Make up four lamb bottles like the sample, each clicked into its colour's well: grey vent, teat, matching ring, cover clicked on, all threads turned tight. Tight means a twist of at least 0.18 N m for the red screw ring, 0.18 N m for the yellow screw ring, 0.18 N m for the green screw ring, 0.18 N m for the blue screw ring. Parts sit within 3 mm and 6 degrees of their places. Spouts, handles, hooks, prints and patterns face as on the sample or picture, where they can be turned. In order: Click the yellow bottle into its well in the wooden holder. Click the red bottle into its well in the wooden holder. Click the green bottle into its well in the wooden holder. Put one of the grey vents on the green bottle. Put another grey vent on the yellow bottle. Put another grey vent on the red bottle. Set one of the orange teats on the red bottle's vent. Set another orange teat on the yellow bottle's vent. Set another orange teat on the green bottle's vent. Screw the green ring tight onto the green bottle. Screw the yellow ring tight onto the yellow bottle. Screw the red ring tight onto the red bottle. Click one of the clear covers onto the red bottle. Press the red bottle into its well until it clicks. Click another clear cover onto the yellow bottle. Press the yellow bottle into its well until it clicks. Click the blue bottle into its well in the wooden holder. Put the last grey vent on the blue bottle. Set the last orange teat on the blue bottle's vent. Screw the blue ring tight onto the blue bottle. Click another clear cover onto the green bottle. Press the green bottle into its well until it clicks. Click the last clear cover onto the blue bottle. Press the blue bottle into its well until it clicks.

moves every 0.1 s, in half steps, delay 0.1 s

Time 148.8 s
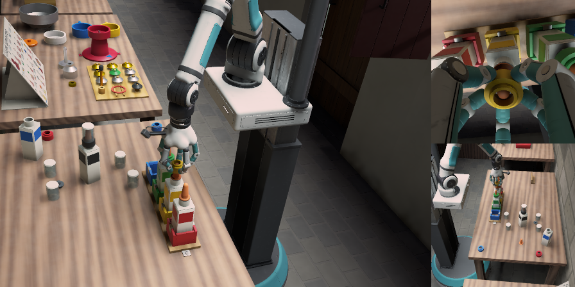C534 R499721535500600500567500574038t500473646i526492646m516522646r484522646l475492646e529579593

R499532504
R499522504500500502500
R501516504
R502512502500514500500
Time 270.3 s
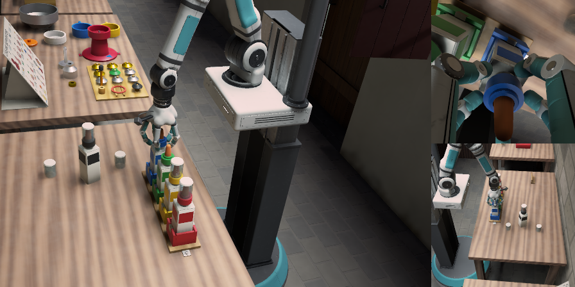C534 R482728581500600500495500600051t500467647i532490646m520528647r480528647l468490647e521576609

R502498502500396500500m500499500
R502498502500396500500
R501496504498396500500
R501496504498396500500
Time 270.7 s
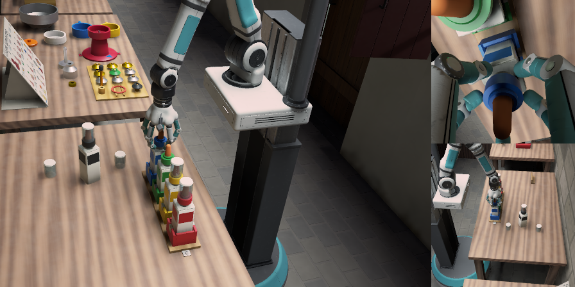C534 R482728581500600500419500559050t500467647i532490647m520527647r481527647l468490646e521575609

R501498504500396500500
R502498502500396500500
R502498502500396500500
R501496504500396500500
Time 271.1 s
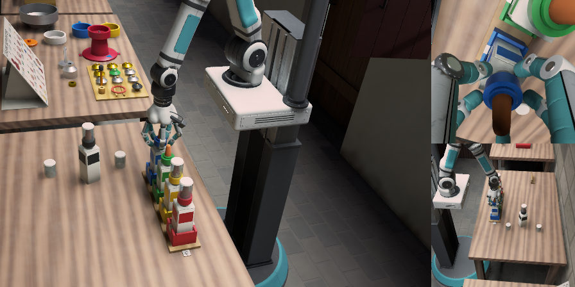C534 R482728581500600500400500493050t500467647i532490647m520527647r481527647l468490646e522575609

R501496504500396500500
R500498502500396500500
R500498502500396500500
R499498504500396500500
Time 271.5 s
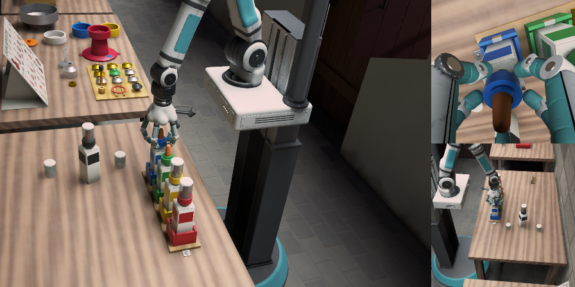C534 R482727582500600500443500418050t500467647i532490647m520527647r481527647l468490646e522575609

R501496504500396500500
R502496502500396500500
R502496502500398500500
R500498502500398500500
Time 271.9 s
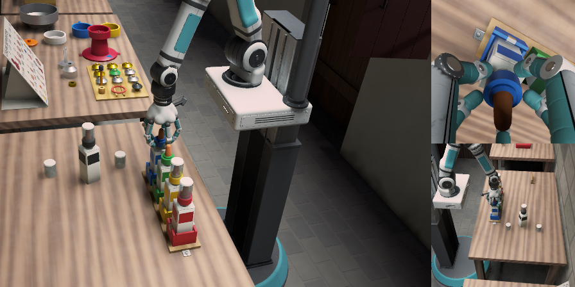C534 R482727582500600500517500401050t500467647i532490647m520527647r481527647l468490646e522575610

R500498502498396500500
R500496502498396500500
R499496504500396502500
R499498504500396502500
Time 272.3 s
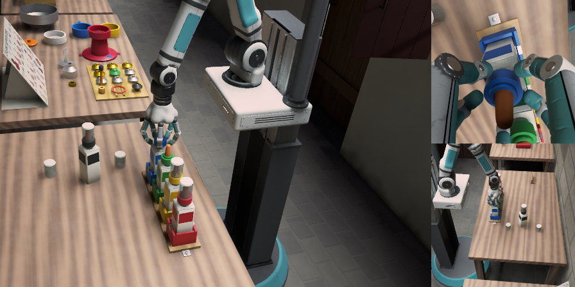C534 R482726582500600500582500443050t500467647i532490647m520527647r481527647l468490646e523575610

R502498502500396500500
R502496502500396500500
R502496502500404500500
R502498502500420500500
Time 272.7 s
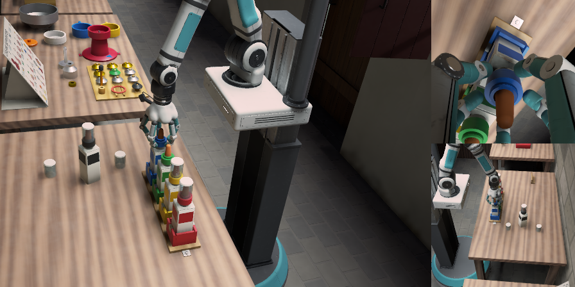C534 R482726582500600500600500506050t500467647i532490647m520527647r481527647l468490646e523575610

R500498502500448500500
R500498502500478500500
hold
hold
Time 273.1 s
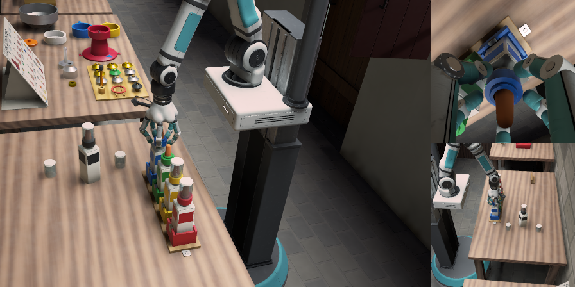C534 R482726582500600500595500530050t500467647i532490647m520527647r481527647l468490646e523575610

hold
hold
R501498504
R501498506
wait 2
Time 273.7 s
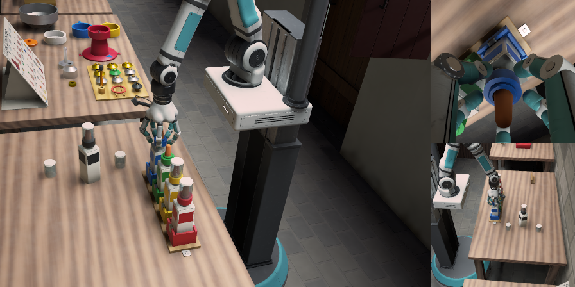C534 R482726582500600500596500530050t500467647i532490647m520527647r481527647l468490646e523575610

R500500502i499500500m499499500r500499500
R500500502500494500500t500504500i496501500m497496500r502497500l503501500
R500500502498488500500t500505500i495502500m496495500r503496500l504502500
R502500502t500505500i495502500r503496500
R501500504500504500500t500505500i495502500m496495500r503496500l504501500
